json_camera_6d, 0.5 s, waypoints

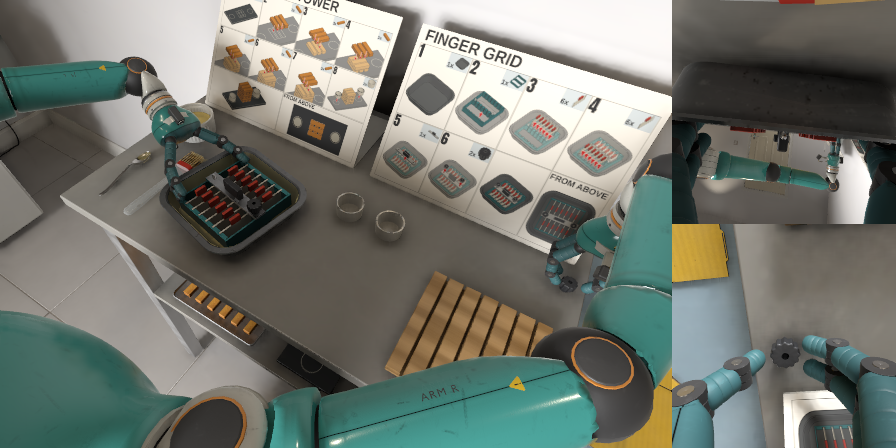R 399 94 667, -4 61 79, -85 -43 29, 32, tips 0 -25 145, 12 23 146, -12 24 147. L -239 -97 765, 61 79 1, 67 -52 53, 126, tips 0 74 145, 12 -73 147, -12 -73 146. Camera 594, 4 -62 -78
{"right": {"position": [0.399, 0.094, 0.667], "rotation": [-0.518, 0.662, -0.541, -0.854, -0.429, 0.293], "gripper": 0.032, "thumb": [0.000, -0.025, 0.145], "index": [0.012, 0.023, 0.146], "middle": [-0.012, 0.024, 0.147]}, "left": {"position": [-0.239, -0.097, 0.765], "rotation": [-0.426, 0.315, 0.848, 0.668, -0.523, 0.529], "gripper": 0.126, "thumb": [0.000, 0.074, 0.145], "index": [0.012, -0.073, 0.147], "middle": [-0.012, -0.073, 0.146]}}

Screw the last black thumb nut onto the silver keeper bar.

{"right": {"position": [0.399, 0.097, 0.671], "rotation": [-0.518, 0.662, -0.541, -0.854, -0.430, 0.293], "gripper": 0.018, "thumb": [0.000, -0.019, 0.145], "index": [0.012, 0.016, 0.146], "middle": [-0.012, 0.018, 0.146]}, "left": {"position": [-0.241, -0.094, 0.769], "rotation": [-0.424, 0.307, 0.852, 0.672, -0.524, 0.523], "gripper": 0.126, "thumb": [0.000, 0.073, 0.146], "index": [0.012, -0.074, 0.147], "middle": [-0.012, -0.073, 0.146]}}
